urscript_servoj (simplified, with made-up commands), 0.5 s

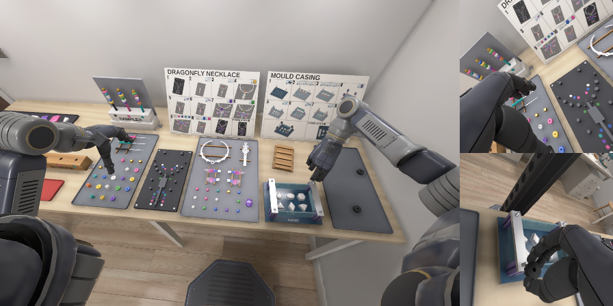R joints 42 74 -88 56 103 -108 -131, 463 -277 107, 0 0 -100, -85 52 0, 18, tips 15 30 124, 24 63 125, 7 63 125, -10 43 56, -22 42 51. L joints 89 53 -62 119 58 -92 9, 404 368 230, 0 0 -100, -100 0 0, 96, tips 15 12 123, 21 -106 124, 4 -106 125, -13 -107 122, -28 -104 102. Torso joints 661. Base. Camera 108 7 664, 60 5 -80, 9 -100 0
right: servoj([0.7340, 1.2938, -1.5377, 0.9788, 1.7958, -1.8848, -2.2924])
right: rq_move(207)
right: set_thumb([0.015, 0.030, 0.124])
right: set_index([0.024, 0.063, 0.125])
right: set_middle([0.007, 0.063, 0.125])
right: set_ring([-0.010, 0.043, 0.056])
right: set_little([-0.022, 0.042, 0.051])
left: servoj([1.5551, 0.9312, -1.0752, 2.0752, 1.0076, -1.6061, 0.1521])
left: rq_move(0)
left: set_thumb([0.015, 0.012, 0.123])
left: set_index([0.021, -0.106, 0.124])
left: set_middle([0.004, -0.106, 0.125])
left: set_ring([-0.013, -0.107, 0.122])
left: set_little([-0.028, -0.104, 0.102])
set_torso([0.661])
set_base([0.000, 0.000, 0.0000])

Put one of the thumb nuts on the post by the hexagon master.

right: servoj([0.7171, 1.3638, -1.6904, 1.0455, 1.8657, -1.8654, -2.4250])
right: rq_move(247)
right: set_thumb([0.016, 0.042, 0.121])
right: set_index([0.023, 0.056, 0.123])
right: set_middle([0.006, 0.056, 0.122])
right: set_ring([-0.011, 0.043, 0.056])
set_base([0.000, 0.000, 0.0004])
